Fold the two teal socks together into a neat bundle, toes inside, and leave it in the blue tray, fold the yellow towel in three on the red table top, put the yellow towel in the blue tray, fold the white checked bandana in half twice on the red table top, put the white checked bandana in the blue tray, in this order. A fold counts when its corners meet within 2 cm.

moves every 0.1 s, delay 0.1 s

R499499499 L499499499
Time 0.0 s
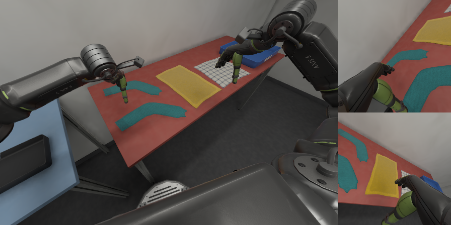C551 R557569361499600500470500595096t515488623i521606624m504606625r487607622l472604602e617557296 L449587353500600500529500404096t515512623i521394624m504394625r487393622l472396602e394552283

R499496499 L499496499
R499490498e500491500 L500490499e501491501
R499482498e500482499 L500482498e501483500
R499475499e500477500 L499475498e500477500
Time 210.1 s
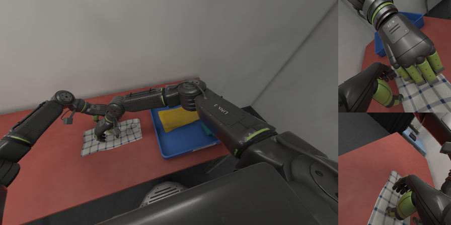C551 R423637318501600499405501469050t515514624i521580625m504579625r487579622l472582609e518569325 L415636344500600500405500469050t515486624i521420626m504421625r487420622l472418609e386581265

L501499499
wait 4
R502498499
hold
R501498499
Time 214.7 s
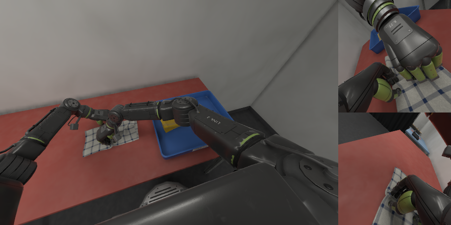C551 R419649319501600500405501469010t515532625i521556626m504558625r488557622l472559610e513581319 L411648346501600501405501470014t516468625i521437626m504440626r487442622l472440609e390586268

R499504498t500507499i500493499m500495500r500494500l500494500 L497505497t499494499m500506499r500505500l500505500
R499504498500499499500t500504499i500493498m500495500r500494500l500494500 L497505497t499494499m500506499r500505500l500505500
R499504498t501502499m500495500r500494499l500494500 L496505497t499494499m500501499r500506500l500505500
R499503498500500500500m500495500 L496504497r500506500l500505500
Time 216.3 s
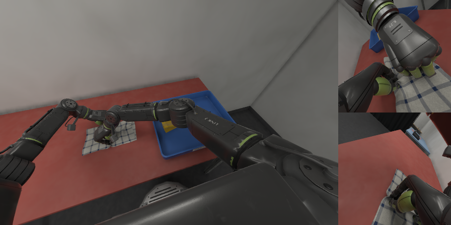C551 R417649318501600501405501469001t514534625i521550625m505550625r487548622l472548610e511581317 L409648345500600501405501470000t517455625i520440625m504444626r487449622l472447609e389586267

hold
R502489499 L500490498
R502474498 L500475499
R501461498 L500461499500500501500m500508497
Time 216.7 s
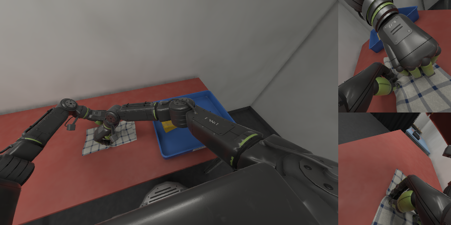C551 R417646318502600501405502469000t515535625i523550625m505550625r487549623l472548610e512579319 L409645344500600500405500470000t517455625i520440625m504444626r487450622l472447609e388584266

R501456496499500501500 L501455496499500501500
R498455491499500502500e500478508 L497455491
R493457486499500502500e496476505 L493457487
R488463480499500502500 L488463480
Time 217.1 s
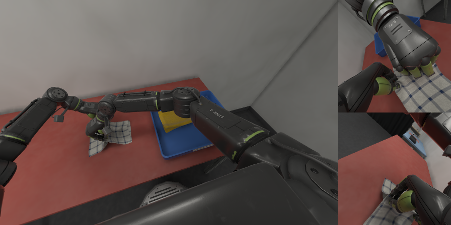C551 R416628315500600500405499469000t515535625i523550625m505550625r487549623l472548610e513569323 L408627341499600499405499470000t517455625i520440625m504444626r487450622l472447609e382577262

R484468474499500503500 L484468475e483486479
R482473470498500505500 L481472471500499501500e482485475
R481478469498500505500 L481477468e484489472
R481481469498500505500 L481480467e486490472
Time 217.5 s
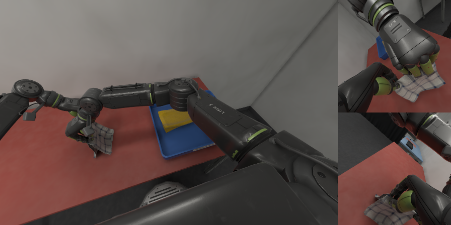C551 R409615304494600498405494469000t515535625i523550625m505551625r487549623l472548610e508563321 L400614331498600500405498469000t517455625i520440625m504444626r487450622l472447609e374571250

R482482470499500504500 L481483469
R486486476499500503500 L484486475
R490489482499500503500 L489489481
R495493490 L495493489
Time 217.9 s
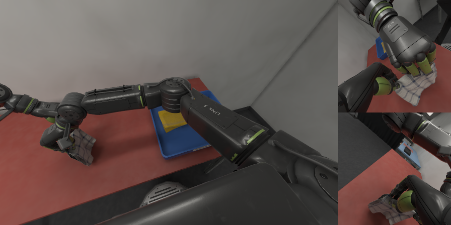C551 R401609293489599496405489469000t515535625i523550625m505551625r487549623l472548610e503561318 L392607319498600500405498469000t517455625i520440625m504444626r487450622l472447609e370568240

hold
R502499499500500501500 L502499500499500500500
L502499500
hold
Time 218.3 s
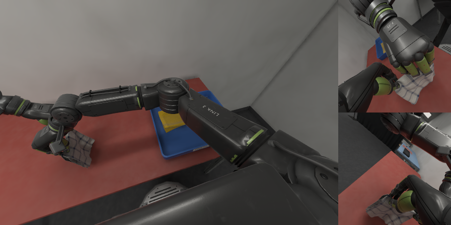C551 R400608291487599496406487470000t515535625i523550625m505551625r487549623l472548610e503561317 L391606317498600499405498469000t517455625i520440625m504444626r487450622l472447609e370567240

R501499499
hold
hold
hold
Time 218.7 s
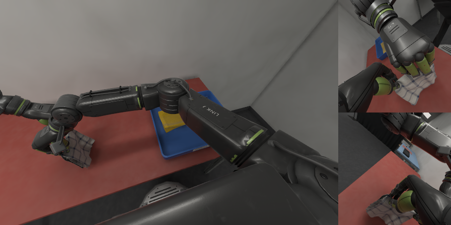C551 R399608291488599496406487469000t515535625i523550625m505551625r487549623l472548610e503561317 L391606317498600499405498469000t517455625i520440625m504444626r487450622l472447609e370567240

hold
hold
hold
hold
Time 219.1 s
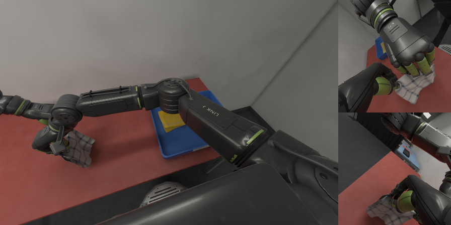C551 R399608291488599496406487469000t515535625i523550625m505551625r487549623l472548610e503561317 L391606317498600499405498469000t517455625i520440625m504444626r487450622l472447609e370567239

hold
hold
hold
hold
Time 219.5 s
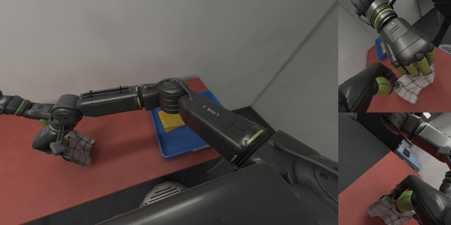C551 R399608291488599496406487470000t515535625i523550625m505551625r487549623l472548610e503561317 L391606317498600499405498469000t517455625i520440625m504444626r487450622l472447609e370567240

hold
hold
hold
R505511500 L504511500501500499500
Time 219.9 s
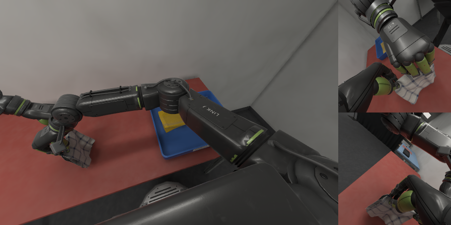C551 R399608291488599496406487470000t515535625i523550625m505551625r487549623l472548610e503561317 L391606317498600499405498469000t517455625i520440625m504444626r487450622l472447609e370567240

R509524501 L507523501
R514528504 L513528503
R520526506 L519526506501500500500
R526521507501500499500e520520508 L526520508
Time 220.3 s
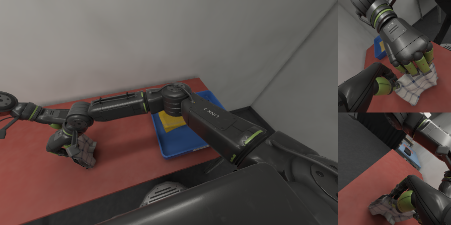C551 R405619293488599496406487469000t515535625i523550625m505551625r487549623l472548610e508568320 L396618319499600500405499469000t517455625i520440625m504444626r487450622l472447609e371572240

R530515508501500498500 L531514508
R532509508501500497500 L532509509
R533506509501500496500 L533506509e506505514
R533504510501500496500 L534504510e506503515
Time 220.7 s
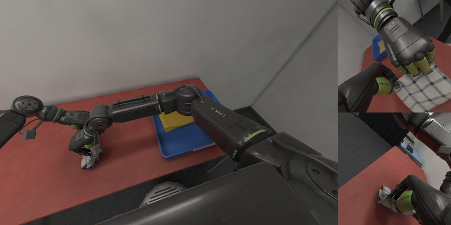C551 R418624297492600497405491469000t515535625i523550625m505551625r487549623l472548610e518571325 L409623323499600500405499469000t517455625i520440625m504444626r487450622l472447609e373576245

R532505509501500496500 L533504510
R532509508501500496500 L532509509
R530513508501500496500 L530513508
R528517508501500497500 L528517508
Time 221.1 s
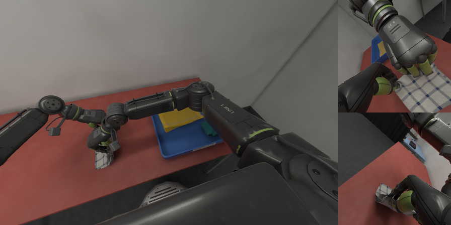C551 R431629301497600499405497470000t515535625i523550625m505551625r487549623l472548610e529572328 L423627327499600500405499469000t517455625i520440625m504444626r487450622l472447609e377579251

R527520508501500497500 L527520508
R526522507 L526522507
R525522506500500498500e518507501 L525522507
R524522507e518506501 L524522507
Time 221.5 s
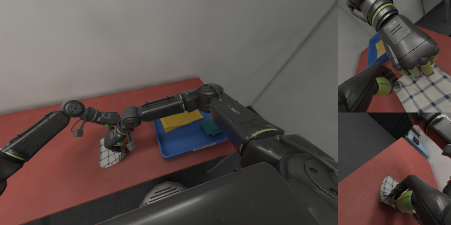C551 R442638305501600500405501470000t515535625i523550625m505551625r487549623l472548610e538575329 L434637331499600500405499469000t517455625i520440625m504444626r487450622l472447609e382585257

R524522507 L524521507
R522517506 L522517506
R519510505 L519510504
R512504502 L511504502
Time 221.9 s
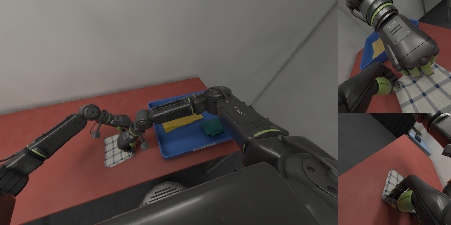C551 R451646308501600500405501469000t515535625i523550625m505551625r487549623l472548610e546578329 L443645334499600500405499469000t517455625i520440625m504444626r487450622l472447609e387589261

hold
R500500499
hold
hold
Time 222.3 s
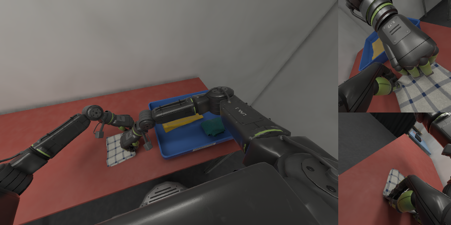C551 R452646308501600500405501469000t515535625i523550625m505551625r487549623l472548610e547578329 L444645334499600500405499469000t517455625i520440625m504444626r487450622l472447609e388590262

L501499500
R501498499500500503500 L501497500500500502500
R501495499499500507500 L501494500498500507500
R501492499497500511500 L501492499497500510500
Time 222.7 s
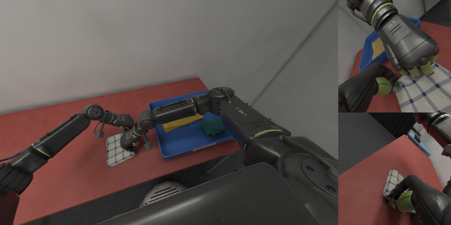C551 R452645308496600499405496469000t515535625i523550625m505551625r487549623l472548610e549579329 L444644334495600499405495469000t517455625i520440625m504444626r487450622l472447609e388588263

R501491500496500513500 L501491499496500512500
R501491499496500514500 L501491499496500513500
R501491499496500514500 L501491500496501514500e507485519
R501492499496500514500 L500491500495500514500
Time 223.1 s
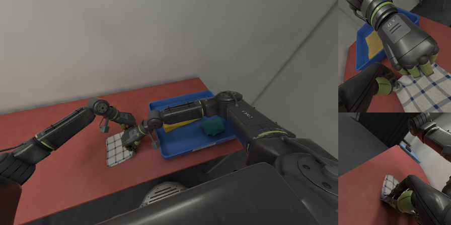C551 R451642308476597493408475470000t515535625i523550626m505551625r487549623l472548610e557583327 L443641334476597493408475471000t517454624i520440625m504444626r487450622l472447609e390583270

R500491499496500514500 L500491500496500513500
R501492499496500514500 L500491499496500513500
R501493499496500514500 L500492499496500514500
R501493500496500513500 L501492499496500514500
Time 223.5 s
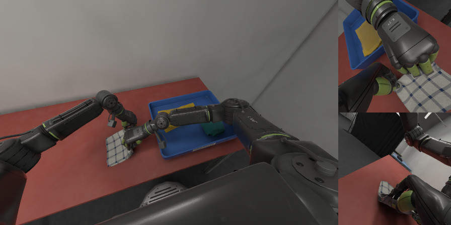C551 R450638307456589486415454472000t515535625i523551626m505551625r487549623l472548610e565591321 L442637334457589487415455472000t517454624i520440626m504444626r487450622l472447609e395578277

R501493500496500513500 L501493499495500514500
R501494500496500513500 L501493500495500513500
R501495499496500513500 L501494500496500512500
R503496500497500510500 L503495500497500510500
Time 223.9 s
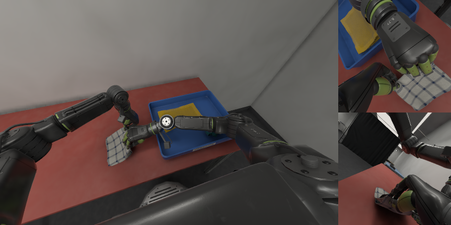C551 R450635307440578481426437476000t515536625i523551626m505551625r487549623l472548610e569604311 L441634333440578481426437476000t517454624i520440626m504443627r487450622l472447609e401575284

R508497501499500505500 L509496501
R509498502500500502500 L509498502500501502500
L505499500
R501499499 L501499499500500500500
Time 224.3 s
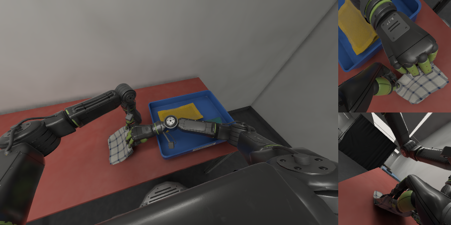C551 R452635308436574480429433477000t515536625i523551626m505551626r487549623l472548610e571607307 L444633334436574480429433478000t517454624i520440626m504443627r487450622l472447609e405574287

Re499498502
hold
hold
hold
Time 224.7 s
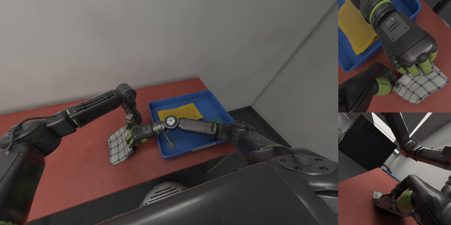C551 R452635308436574480429433477000t515536625i523551626m505551626r487549623l472548610e571606307 L444633334436574480429433477000t517454624i520440626m504443627r487450622l472447609e405574287

hold
R499500499 L499500499
hold
R499499498
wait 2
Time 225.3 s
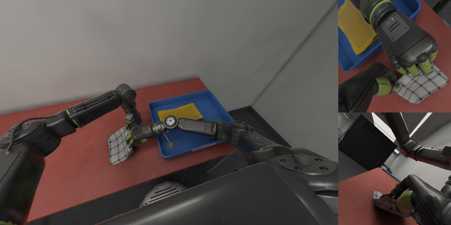C551 R452635308436574480429433477000t515536625i523551626m505551626r487549623l472548610e571607307 L444634334436574480429433477000t517454624i520440626m504443627r487450622l472447609e405575286

R499500499502500495500 L499500499502500495500
R498502498503500490500 L498501498503500490500
R497502498504500487500 L497503498504500487500
R497503498504500486500e489464530 L498504498505500485500
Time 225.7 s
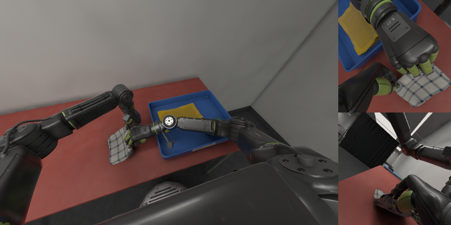C551 R452636308444581482423441475000t515536625i523551626m505551626r487549623l472548610e569599315 L443635334444581482423441476000t517454624i520440626m504443627r487450622l472447609e400577282

R498503498504500485500 L498505498505500485500
R498504498505500485500 L498505498505499485500
R499506498505500485500 L499506498504499485500
R500507498504500485500 L500508499505500485500
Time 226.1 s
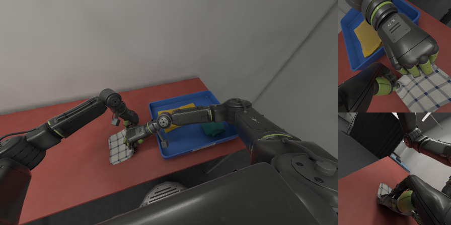C551 R452639308463592489412462471000t515536625i523551626m505551625r487549623l472548610e562583326 L443638334464593488412462471000t517454624i520440626m504444626r487450622l472447609e393581274

R501508498504500485500 L501509499505500486500
R501509498504500485500 L501509499505500486500
R500508498504500485500 L501508499505500486500
R500508499504500487500 L500508499504500487500
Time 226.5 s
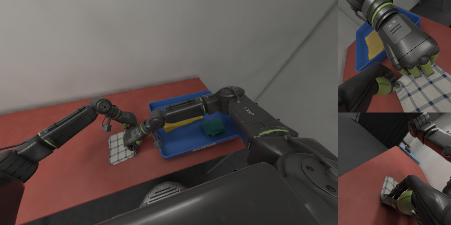C551 R453644308485599495406485469000t515535625i523551626m505551625r487549623l472548610e552576330 L445642334485599495406484470000t517454624i520440625m504444626r487450622l472447609e390587266

R501506499504500489500 L500507499503500490500
R501504499503500492500 L501505499502500493500
R501502499502500496500 L501502499501500496500
hold
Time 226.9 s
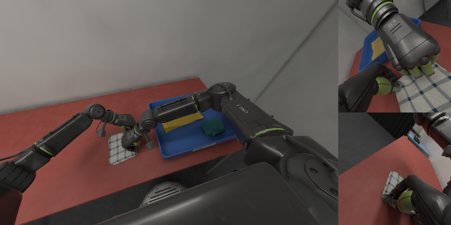C551 R453646309500600500405500469000t515535625i523551626m505551625r487549623l472548610e547574331 L445645335499600499405499469000t517454624i520440625m504444626r487450622l472447609e389590263

hold
hold
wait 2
L502498499
hold
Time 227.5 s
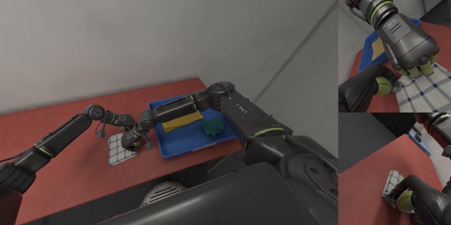C551 R453646309501600501405501469000t515535625i523551626m505551625r487549623l472548610e546574330 L445645334499600499405499469000t517454625i520440625m504444626r487450622l472447609e389590262

hold
L501499500
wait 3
R503502499499500500500 L502501499501500500500
R506504500 L503502500
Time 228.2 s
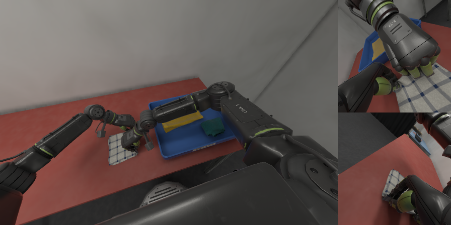C551 R454647309501600501405501469000t515535625i523551626m505551625r487549623l472548610e547574330 L446646335499600500405499469000t517454625i520440625m504444626r487450622l472447609e389590263

R506504500 L504502500
R505503499 L504502500
R504502499
hold
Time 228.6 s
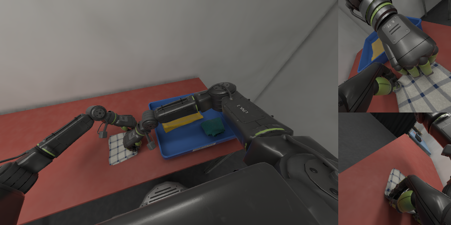C551 R455648309501600500405501469000t514535625i523551626m505551625r487549623l472548610e548575330 L447647335499600500405499469000t517454625i520440625m504444626r487450622l472447609e390591263

R502501499499501500500
hold
hold
R503500499500500500500
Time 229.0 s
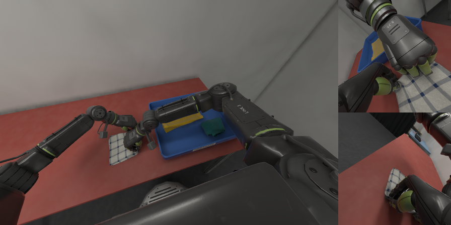C551 R455648309501600500405500470000t514535625i523551626m505551625r487549623l472548610e548575330 L447647335499600500405499469000t517454625i520440625m504444626r487450622l472447609e390591263

R505499500
hold
hold
hold
